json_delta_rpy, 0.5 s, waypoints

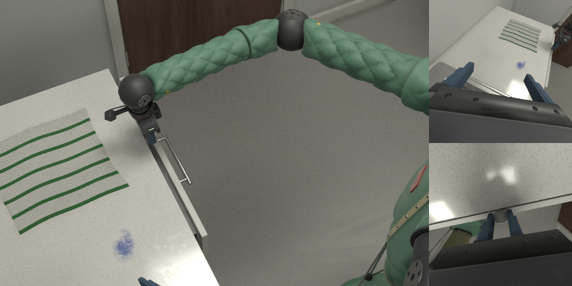R 864 -70 8, -7 -7 -100, 71 -71 0, 28. L 680 476 247, 74 -34 -58, -46 -88 -7, 110. Camera 349 858 1491, 19 -53 -82, -94 -33 0

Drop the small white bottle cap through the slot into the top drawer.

{"right": {"position": {"x": 2.4, "y": 2.0, "z": -19.6}, "rotation": {"roll": 0.0, "pitch": -0.1, "yaw": 0.0}, "grip": 0.41}, "left": {"position": {"x": 0.4, "y": -0.2, "z": -0.1}, "rotation": {"roll": 0.0, "pitch": -0.1, "yaw": 0.0}}}
